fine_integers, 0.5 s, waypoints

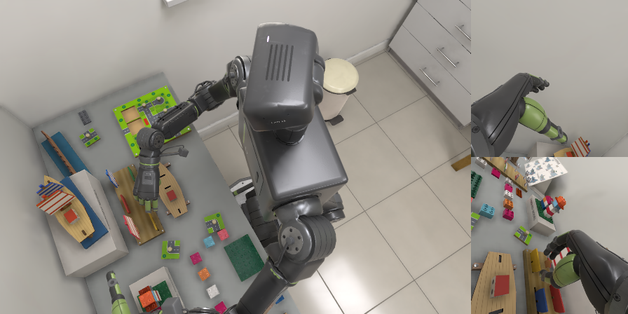R 410 -43 112, 21 23 -95, 23 93 27, 29, tips 15 25 124, 24 69 126, 6 69 126, -10 40 66, -21 39 59. L 486 231 511, 59 -76 -28, -81 -53 -26, 96, tips 15 12 123, 21 -106 124, 4 -106 125, -13 -107 122, -28 -104 102. Base. Camera 217 274 1136, -10 -37 -93, -97 25 0
41009,-4270,11240,3779,29071,3795,2903,1460,2484,12431,2394,6921,12566,595,6852,12566,-952,4005,6596,-2106,3935,5945,48556,23122,51124,18698,-12587,15984,9600,1503,1196,12309,2112,-10563,12425,399,-10616,12531,-1256,-10692,12153,-2815,-10436,10223,0,0,0

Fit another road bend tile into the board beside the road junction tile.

40008,8740,7948,747,28796,3696,2895,1464,2494,12432,2393,6987,12566,597,6845,12569,-956,3996,6595,-2174,3948,5890,48559,23227,51085,18685,-12597,15995,9600,1502,1195,12310,2112,-10562,12425,399,-10616,12531,-1257,-10692,12153,-2816,-10435,10223,2,3,1
